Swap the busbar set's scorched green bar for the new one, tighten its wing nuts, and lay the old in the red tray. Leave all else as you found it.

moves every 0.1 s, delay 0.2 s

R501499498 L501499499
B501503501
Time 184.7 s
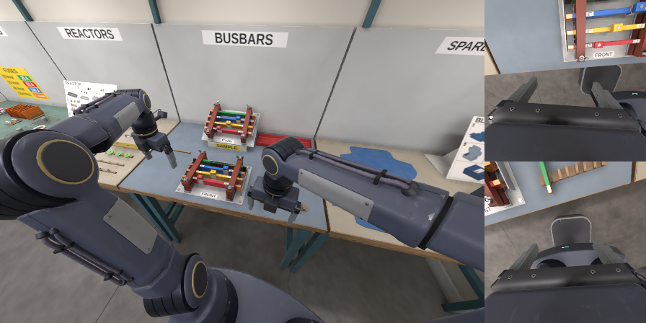C544 R519613310500600500592500461110e565535249 L422606360500600500592500461110e434537284

B505511504
B510522508
R498500501 L498500500 B516534513
B520544517
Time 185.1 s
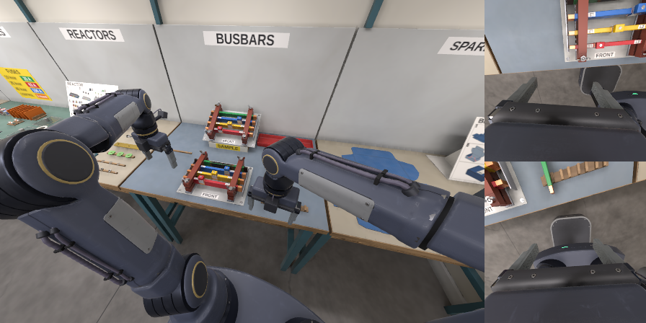C544 R519613311500600500592500461110e564535250 L422606361500600500592500461110e433537285

B523551520
B525556521
B527561523
B527563523
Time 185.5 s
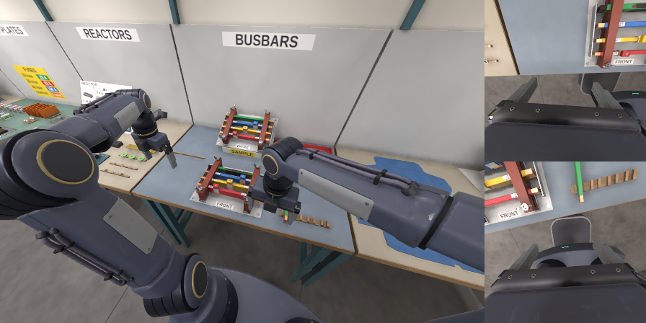C544 R519613311500600500592500461110e564535250 L422606361500600500592500461110e434537284

B527561523
B526558522
B524553521
B521547518
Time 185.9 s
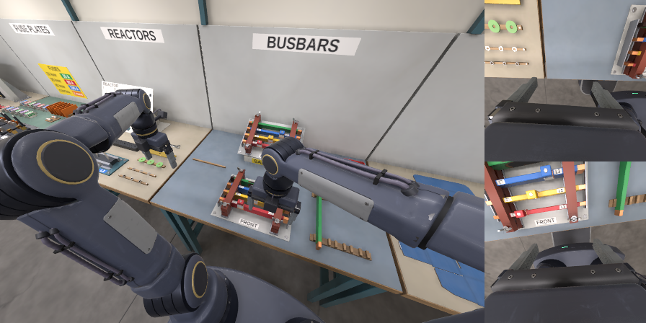C544 R519613310500600500592500461110e565535249 L422606360500600500592500461110e434537283

B517537514
B512527510
B507515506
hold
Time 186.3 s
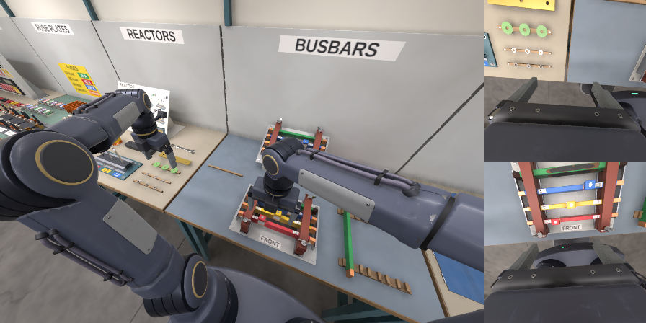C544 R520613310501600500592499461110e565535248 L423606360500600500592500461110e435537282

hold
hold
R499500500
hold
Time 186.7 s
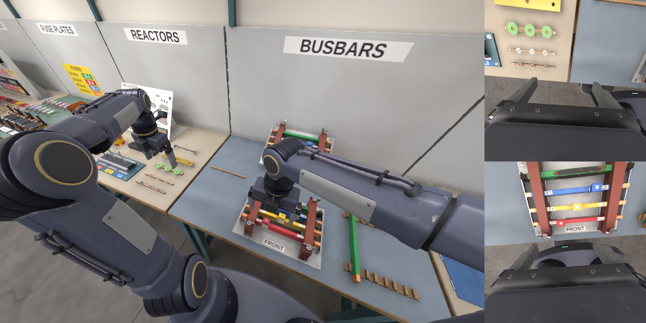C544 R520613310500600500592500461110e565535249 L422606360500600500592500461110e434537284

hold
hold
R505501500500500500460 L506500498500500500460
R510502503500500500460 L513501497500500500460
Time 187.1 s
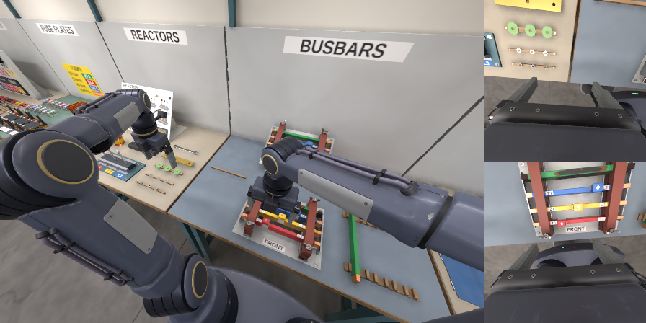C544 R519613310500600500592500461110e565535250 L422606360500600500592500461110e434537284

R520505508500500500460 L525504497500500500460
R528507511 L535506496500500500460
R537510515500500500460 L546509495500500500460
R543512519501501500460 L554510494501500500460
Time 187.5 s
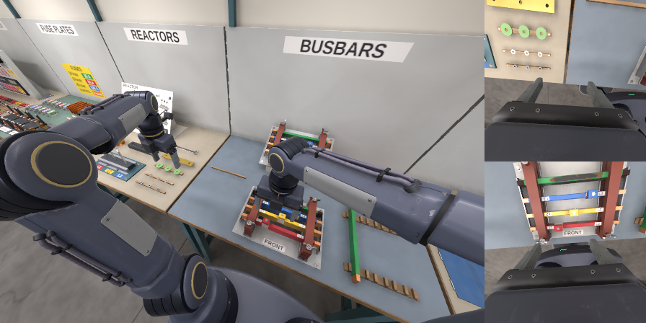C544 R526615314500600499592499461083e567535250 L431608360500600499592500461074e434537283

R546514521501501500460 L559511494501500500460
R548514521500500500460 L561512494500500500460
R548513521500500500460 L561512495500500500469
R546513520 L560512494
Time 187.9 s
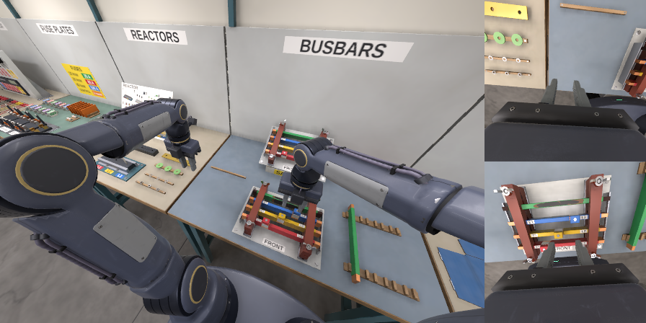C544 R544621322500600500592500461025e571537253 L454613358500600500592500461017e435537284

R543512519 L560512494
R537511516 L559512494
R528509512 L559512494
R518508507 L558512494
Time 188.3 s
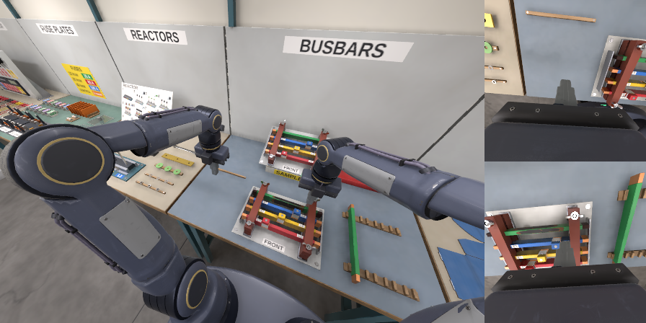C544 R562626330500600500592500461000e575540258 L479618356499600500592501461000e438538292

R509510503 L558511494500501499500
R503514501 L559511495
R500515499 L556511495
R500512499 L550511495
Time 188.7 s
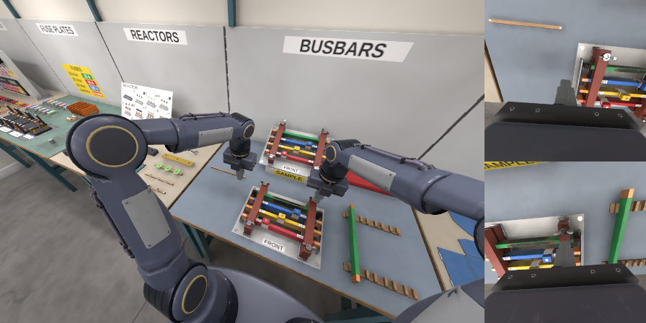C544 R567631333500600500592500461000e576541261 L503623354500600500592500460000e447540304

R500505499 L537508496
L526507497
L515509498
L506513499
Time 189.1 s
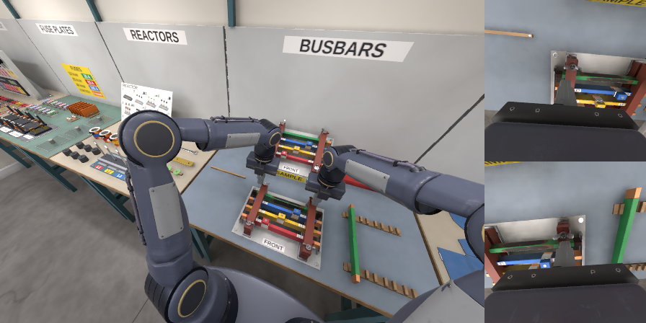C544 R567634333500600500592500461000e576542262 L519628352500600500592500460000e457543311

L501515499
L499513499
L499507499
hold
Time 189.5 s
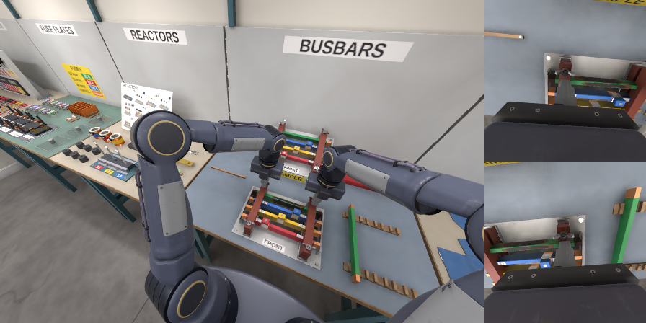C544 R567634333500600500592500461000e576542262 L521633352500600500592500460000e460544314

hold
R500500499
hold
R500500498
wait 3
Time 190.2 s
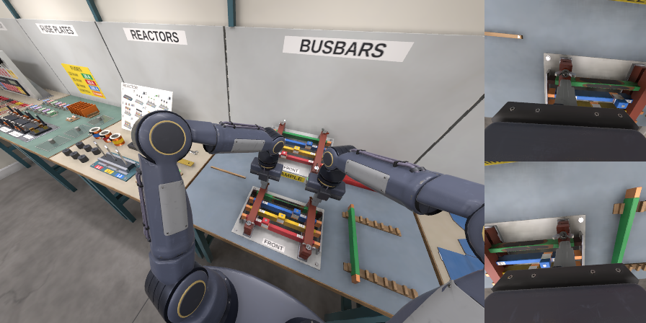C544 R567634332500600500592500461000e576542262 L521634352500600500592500460000e460545314

R508499499 L508499499
R516499500 L516500500
R520499506 L520500505
R516499513 L516500513
R507499523 L508499523
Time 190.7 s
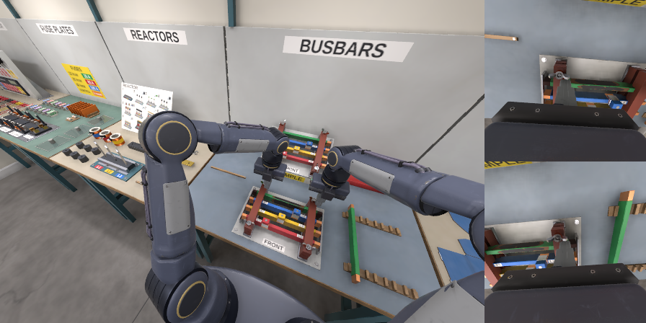C544 R572634333500600500592500461000e578542263 L526634353500600500592500460000e463546316

R499499530 L499499530
R481500524 L480500525
R465499509 L465499510
R464498487 L464498488
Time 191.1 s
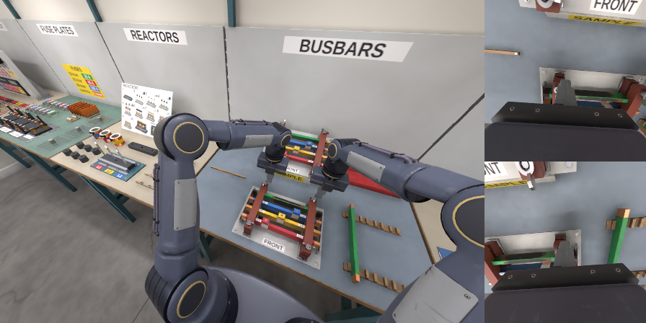C544 R571634342500600499592500461000e576546270 L525634362500600499592500460000e465549319

R477498469 L477498469
R501498463 L501498463e492492488
R522499470 L522499469
R536500490 L536500490
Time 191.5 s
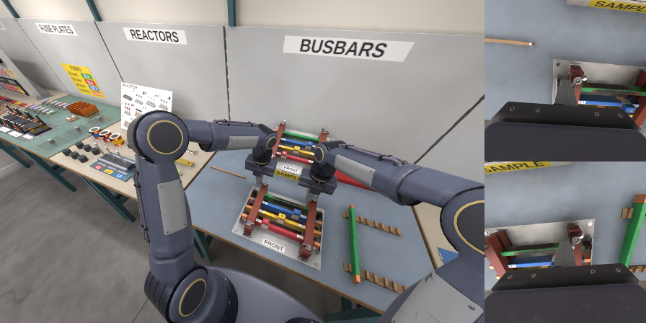C544 R563634334501600500592500461000e575542264 L517634354500600501592500461000e457544313

R537500510 L537500509499500500500
R520500530 L521499529
R500500537 L500499537
R477499527 L477499527
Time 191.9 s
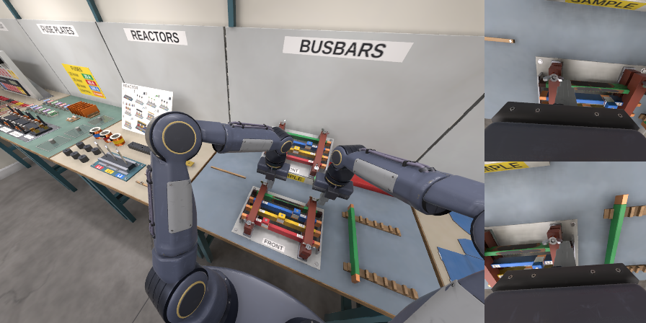C544 R575634337500600500592500461000e578543265 L529634356500600500592500461000e466548319

R463498510 L464499511
R464498487 L464499488
R476499469 L476499470
R500499463 L500498462
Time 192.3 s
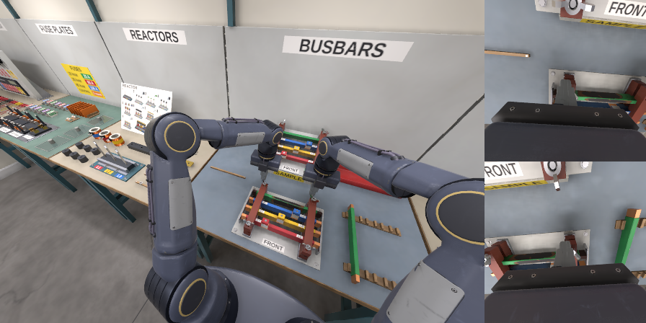C544 R564634341501600500592499461000e574545269 L518634361501600500592499461000e459547317

R520499468 L520498468
R535499488 L535499488
R538499507 L537500507
R523499528 L523500527
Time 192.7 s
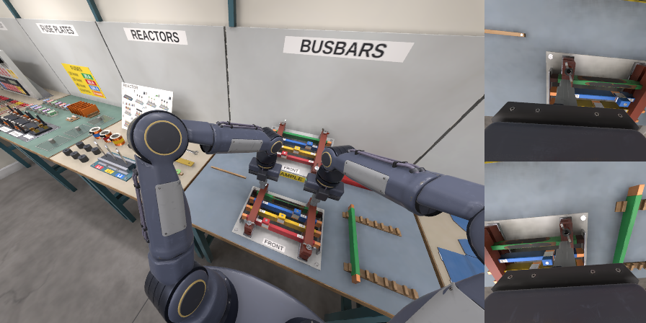C544 R569634331500600500592500461000e577541261 L523633351500600500592500461000e461545314

R502500536 L502500536
R478500529 L479499529
R464499513 L464499513
R463498489 L464498490
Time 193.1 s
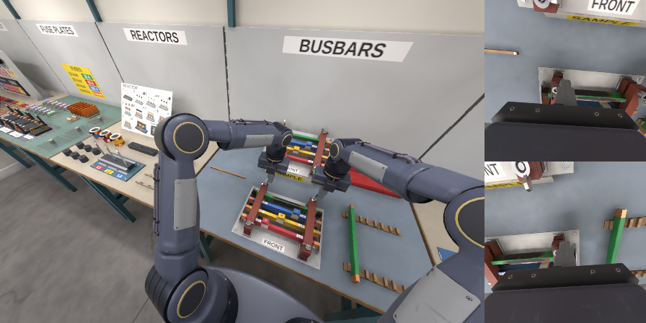C544 R572634342500600499592500461000e576546270 L526634362500600499592500461000e465549320

R475498471 L475498471
R497498463 L498498463
R518499466 L518499466
R535500485 L535500485e519506509
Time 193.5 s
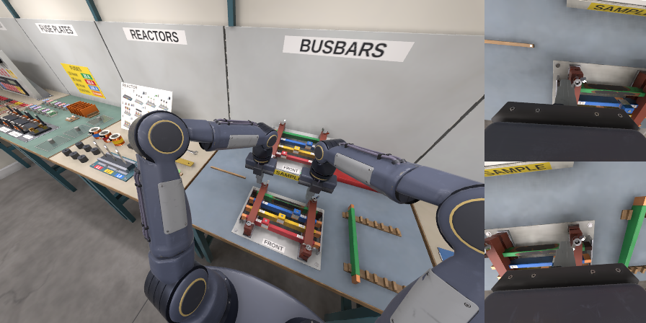C544 R562633335501600500592500461000e574542264 L517633355500600500592500461000e457544313

R538500505 L538500505
R524500527 L524499526
R504500536 L504499536
R482499531 L481499531
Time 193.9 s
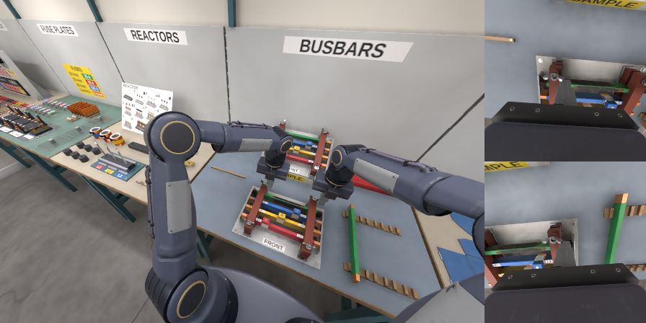C544 R574633336500600500592500461000e578543264 L529633355500600500592500461000e465548318

R465498515 L465499516
R462498492 L462499492
R471499473 L472499473
R495499463 L496499462
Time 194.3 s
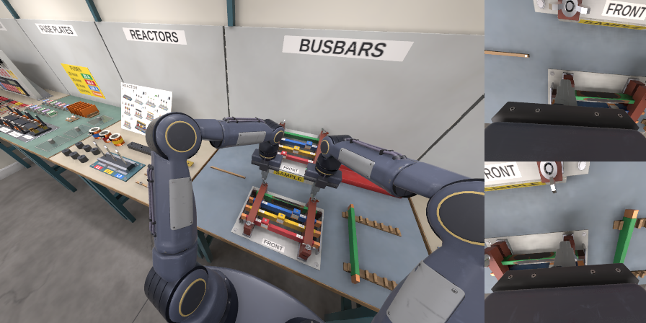C544 R565633342500600500592500461000e573545269 L519633362500600500592499461000e459547317

R516499465 L516499465
R534499483 L534499483
R538499503 L538499503
R525499522 L525499522
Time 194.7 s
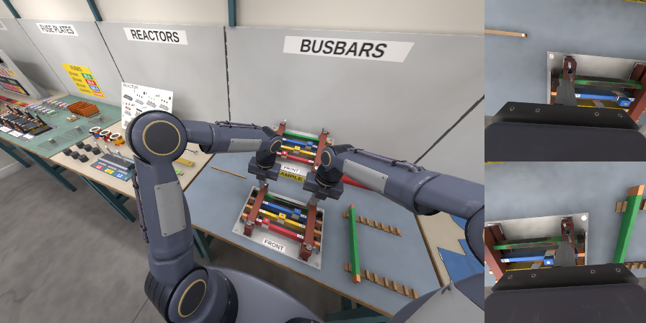C544 R568633331500600500592500461000e576541261 L522633351500600500592500461000e460545314

R508500530 L507499530
R496500520 L495499521
R493499506 L493499506
R495498497
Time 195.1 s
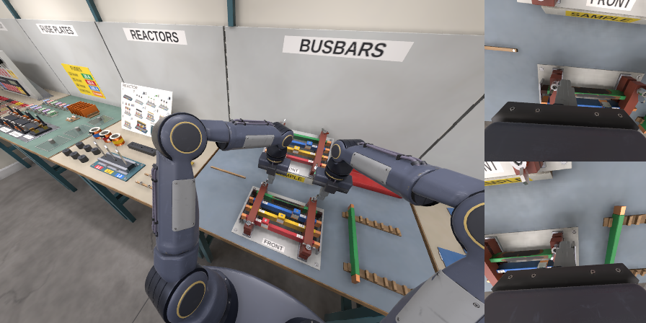C544 R574633340500600499592500461000e577544267 L528633359500600499592500461000e466549319

L498499497
hold
hold
hold
hold
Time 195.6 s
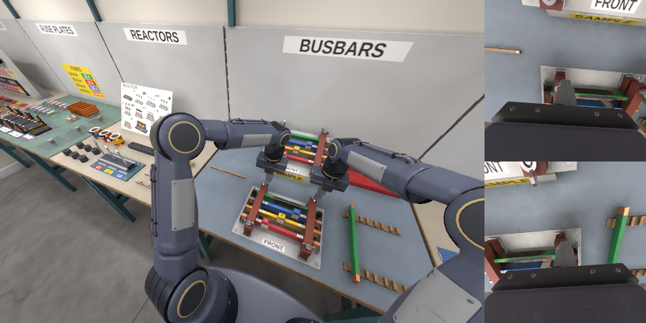C544 R573633340500600500592500461000e576544267 L527633359500600500592500461000e465548319

hold
R499498499
hold
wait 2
R500492499 L500492499
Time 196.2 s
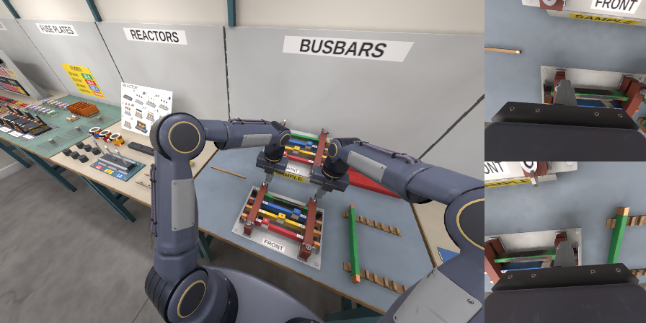C544 R573633340500600500592500461000e576544267 L527633359500600500592500461000e465548319

R498486498500501500500 L498486498
R491487494500504500500 L492487495500502500500
R485494491500507500526 L486493492500504500526
R488498492 L488497493
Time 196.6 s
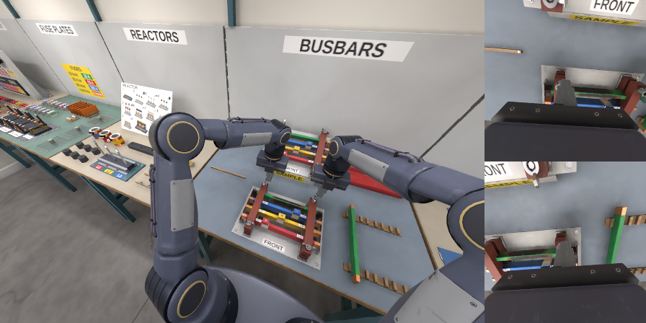C544 R572629339500600500592500460000e576543265 L526629359500600500592500460000e463547317

R495498496500503500532 L494498496500501500532
R499499498500501500500
R500500499
hold
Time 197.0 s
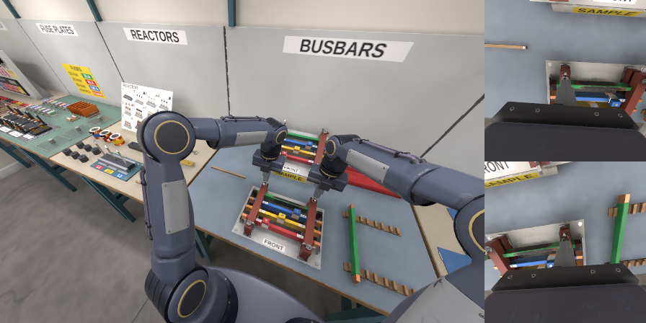C544 R568628337500600500589500454007e575542264 L523628357500600500590500457009e461546316

hold
hold
R500500499 L500501499
R500504499 L500505499
R500510499 L500509499
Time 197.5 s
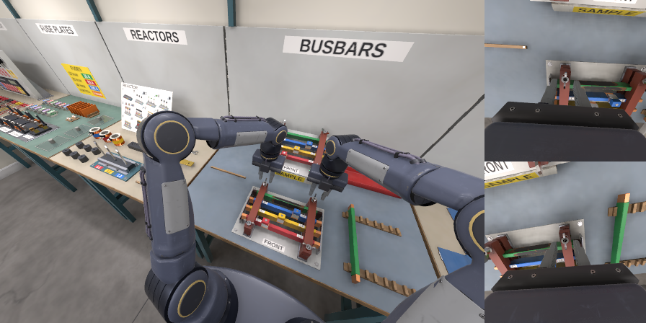C544 R568628337500600500589500454032e575542264 L523628357500600499590500457032e461546316

R500515499 L499514499
R500517499 L499517500e501505508
R499511499 L499513499e500505507
R499505500 L500505499
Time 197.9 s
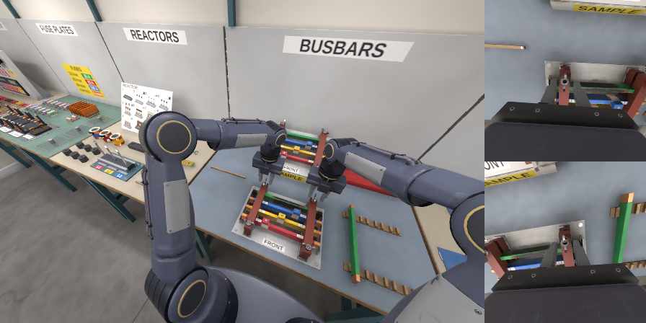C544 R568633337500600500589500454032e575543266 L523633357500600499590500457032e461547317

hold
R500499499 L500499499
R500499499500500500468 L500499499500500500468
hold
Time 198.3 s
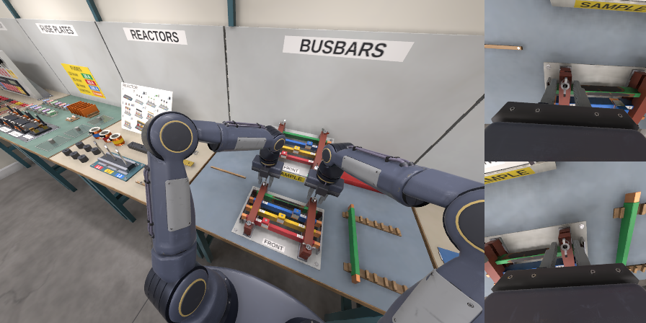C544 R568635337500600500589500454032e575543266 L523636357500600500590500457032e461548318

hold
hold
hold
hold
hold
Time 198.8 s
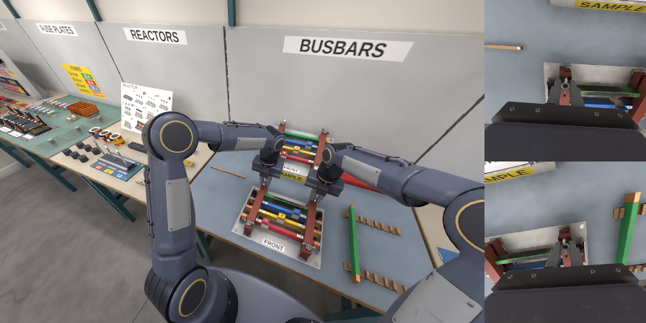C544 R568635337500600500589500454016e575543266 L523636357500600499590500457016e461548318

hold
R500492499 L500492499
R501485498 L499486499
R504484496 L495485500
R510489493 L488489502
R521495487500499500500 L476494505500499500500
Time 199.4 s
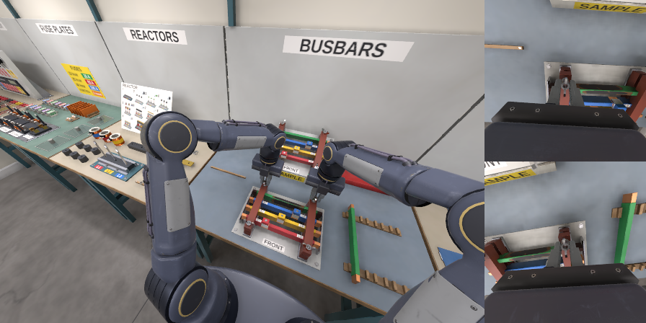C544 R569632337500600500589500454016e575542264 L522632357500600499590500457016e460547317

R532498480 L464498507
R544499473500498500500 L450499509500499500500
R551499469500498500500 L443500510500498500500
R557500466500498500500 L442505511
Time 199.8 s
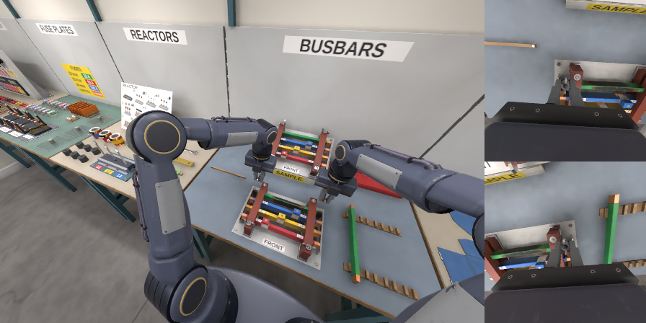C544 R579630331500600500589500455016e579541257 L511630360500600499591499458016e452544313

R556500466500498499500 L451513509
R554501468500498499500 L465526507500499501500
R552503469500498500500 L476538505
R544514474500498500500 L488543502
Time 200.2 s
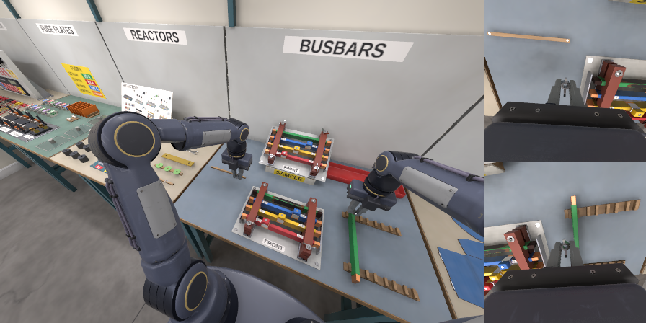C544 R601630318500600500591500458016e585540247 L490634364501600499592499460016e444544309

R532525480 L495538500
R519537488 L499528499
R509543494 L500519499
R503541497 L500510499
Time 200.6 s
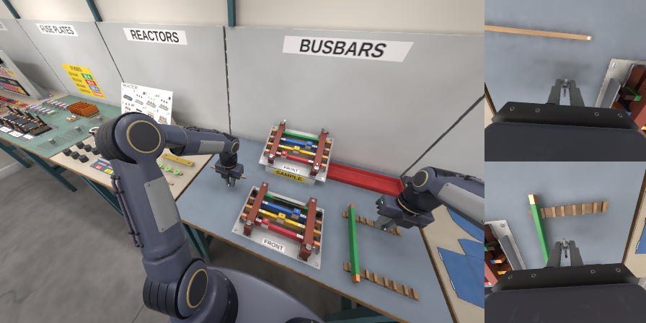C544 R618637308500600500592500460016e589542246 L485650365500600499592500461016e445547316

R500530499
R500518499
R499508500500500500519 L500499499501500500519
R499502499
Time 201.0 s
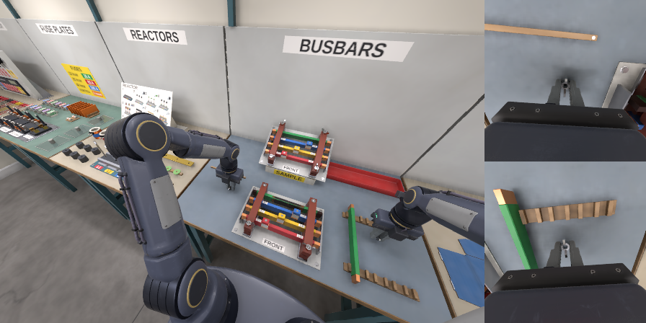C544 R619653307500600500592500460016e593545253 L485654365500600499592500461016e446548317

R499500499
hold
hold
hold
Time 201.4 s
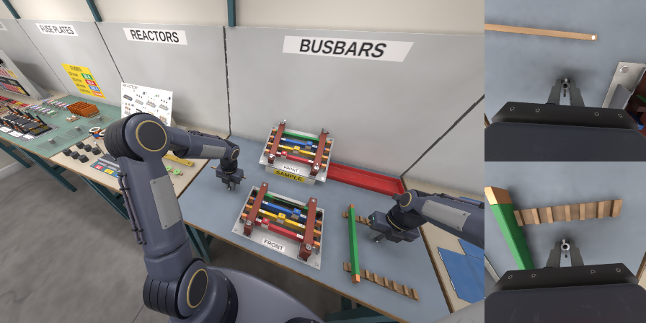C544 R619654307500600500592500460031e593545253 L485654365500600500592500461022e446548317

hold
hold
R500493499 L499493499
R500484499 L499484499
R499468500 L500469499
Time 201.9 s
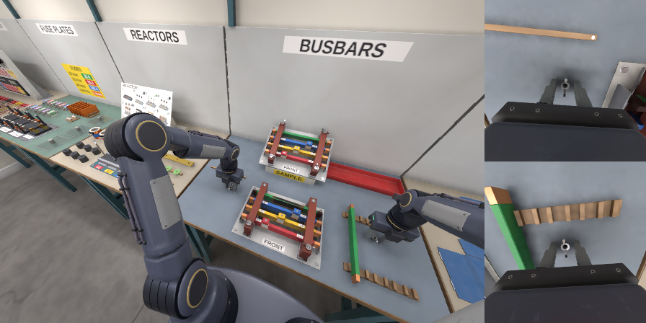C544 R619653307500600500592500460035e593545252 L485653365500600500592500461035e446548316

R498456499500500500465 L500457498500500500465
R492452497 L502452492
R483454495 L504453483
R469465491500499500500 L509465470
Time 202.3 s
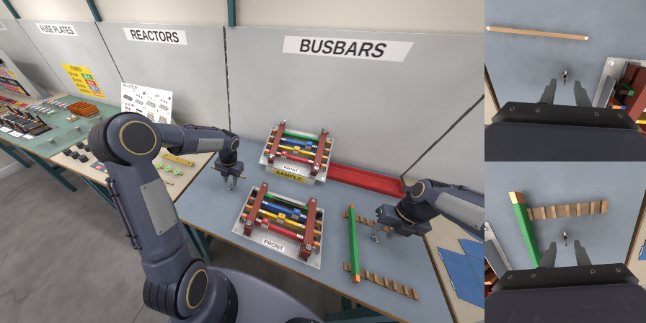C544 R618638307500600500592500460035e589541245 L485638364500600500592500461035e443543308

R457478488 L512478458
R447491486 L516490448
R440497485 L518496441
R435499483 L519500436
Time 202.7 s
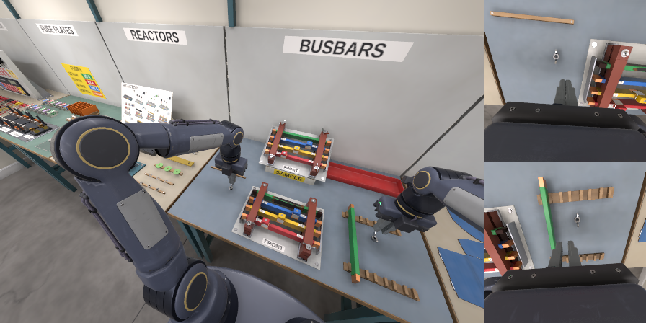C544 R602628303501600500592500461000e583537234 L490627349500600500592500461000e440539296

R435500483 L519500436
R437500483 L518500441
R436500484 L517500446
R439499484 L513500457
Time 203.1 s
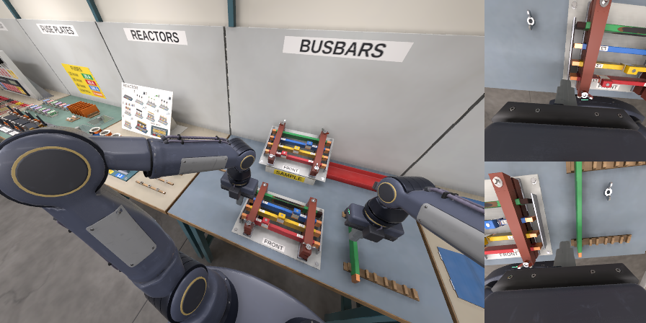C544 R573628296501600500592499461000e580536226 L499628321499600501592501461000e437537286

R443500485 L509501468
R454500488 L505506482499500499500
R466501491 L503512492
R480506495 L501515498
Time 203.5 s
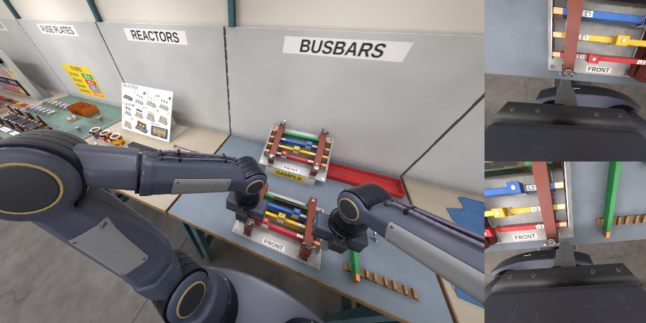C544 R554628291501600500592499461000e579536225 L502629310500600501592500461000e436536284

R491511498 L500513499
R497514499 L500508500
R499514500
R500509500
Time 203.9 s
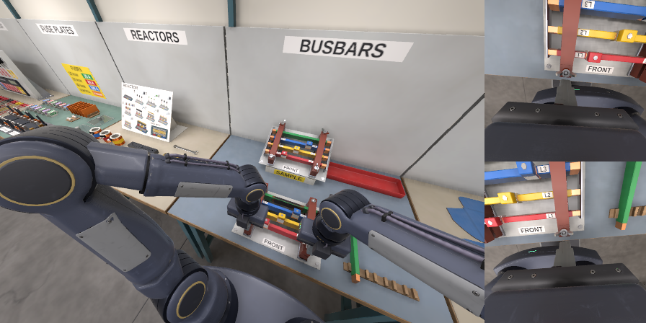C544 R548631290500600500592500461000e579535228 L502634310500600500592500461000e438536287

R500504499
L500500499
hold
hold
